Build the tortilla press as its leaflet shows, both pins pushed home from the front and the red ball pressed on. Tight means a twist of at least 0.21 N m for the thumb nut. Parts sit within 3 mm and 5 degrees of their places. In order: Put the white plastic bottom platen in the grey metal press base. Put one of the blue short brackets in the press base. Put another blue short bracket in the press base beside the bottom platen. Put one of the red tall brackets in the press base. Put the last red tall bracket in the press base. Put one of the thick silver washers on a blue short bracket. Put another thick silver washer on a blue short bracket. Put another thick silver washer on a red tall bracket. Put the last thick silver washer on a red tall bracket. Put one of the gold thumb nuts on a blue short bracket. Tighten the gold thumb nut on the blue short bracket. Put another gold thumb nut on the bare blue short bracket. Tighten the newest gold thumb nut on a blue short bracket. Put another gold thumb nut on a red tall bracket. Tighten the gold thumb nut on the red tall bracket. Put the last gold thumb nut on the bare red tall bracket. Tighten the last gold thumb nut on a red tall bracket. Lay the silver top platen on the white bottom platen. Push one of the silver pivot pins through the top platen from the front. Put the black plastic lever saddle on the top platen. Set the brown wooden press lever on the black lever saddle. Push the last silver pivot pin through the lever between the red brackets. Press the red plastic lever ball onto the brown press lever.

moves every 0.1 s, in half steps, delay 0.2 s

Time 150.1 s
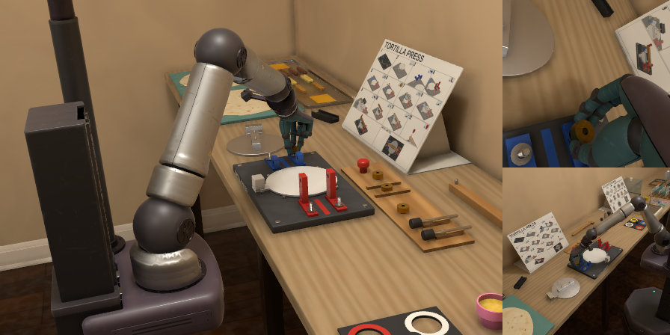C523 R518660656500600500550501587020t515529625i524563626m506564625r490543556l478541551e481570556

R498498497501630497500
R499498498498632497500
R498498497499634498500
R498498497499632498500t500508498i499494499m500495499
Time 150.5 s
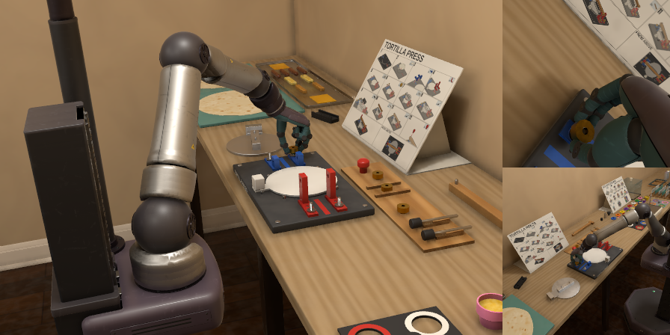C523 R518660657499600500596501528020t516529625i524563626m506564625r490543556l478541551e459577572

R496496498499604498500t500504499i500498499m500498499
R497494495497562499500t501500500i500501500m500501500
R497494495498498501500t501498500i500503500m500503500
R499494494500436500500t501495500i500505500m500504500
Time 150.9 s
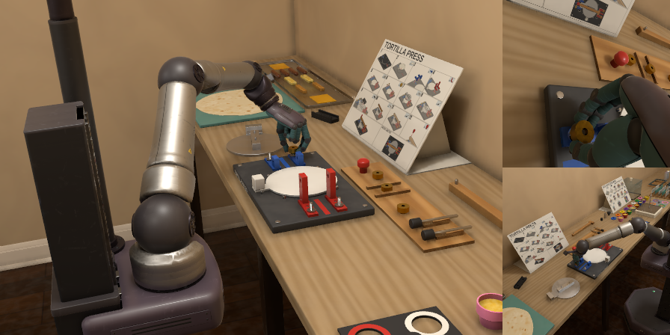C523 R519660657500600501593500463020t515528625i524563626m506564625r490543556l478541551e458591584

R500496496500392500500t500495500i499507500m500505500r500499502l500499502
R500496496500372500500t499497500i500505500m500503500r500498506l500498505
R498498497500366500500i500502500m500501500r500499505l500499504
R496498498501366502500r500499503l501498503
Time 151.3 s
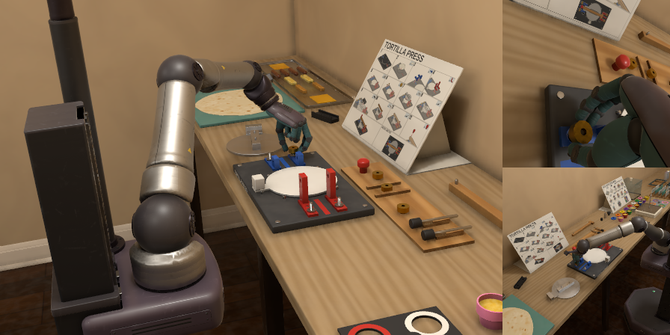C523 R519660656500600500598500482029t516524625i524568626m506569625r490542556l478541551e457585579

R496498498503370501500t500501500r500500502l501499504
R496498498503376501500r500500502e624466418
R499496498503394498500t500506500i500493500m500495500r500500505l500500503
R501494497503426498500t500506500r500499504
